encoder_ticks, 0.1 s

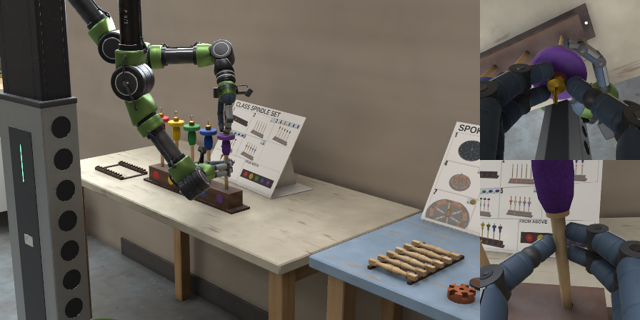R joints 61 -8 45 78 -99 -54, 378 -276 145, 100 7 0, 7 -100 0, 6, tips 0 -11 145, 12 12 145, -12 12 146. L joints -53 30 63 36 -81 107, 384 -279 263, 2 4 -100, -57 -82 -4, 12, tips 0 14 143, 12 -14 146, -12 -15 146. Torso joints 837. Base. Camera -1141 -1767 740, 70 66 -26, 68 -73 0
2740,1956,2562,2935,924,1435,6,0,-11,145,12,12,145,-12,12,146,1444,2386,2765,2456,1124,3263,12,0,14,143,12,-14,146,-12,-15,146,837,0,0,2048

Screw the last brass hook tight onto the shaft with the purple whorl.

2705,1907,2601,3039,1002,1432,0,0,1,139,12,2,141,-12,2,142,1418,2323,2864,2304,1308,3658,9,0,12,143,12,-14,145,-12,-14,145,837,0,0,2048
